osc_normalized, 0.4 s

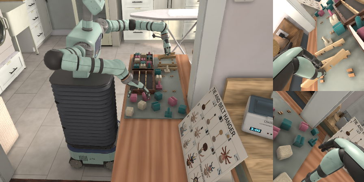R 416 -418 144, 0 0 -100, 100 0 0, 81, tips 13 -10 103, 18 89 104, 3 90 105. L 587 219 87, 0 0 -100, -46 89 1, 1, tips 13 -32 105, 18 -45 106, 4 -46 105. Base. Camera 499 -1385 849, -8 82 -57, 100 8 -3

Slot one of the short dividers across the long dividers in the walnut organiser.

[0.000, 0.000, 0.000, 0.000, 0.000, 0.000, -1.00, 0.000, 0.000, 0.000, 0.000, 0.000, 0.000, 0.000, 0.000, 0.000, -0.244, -0.336, 0.217, 0.089, 0.025, -0.159, 1.00, 0.000, 0.000, 0.000, 0.000, 0.000, 0.000, 0.000, 0.000, 0.000, 0.000, 0.000, 0.000]
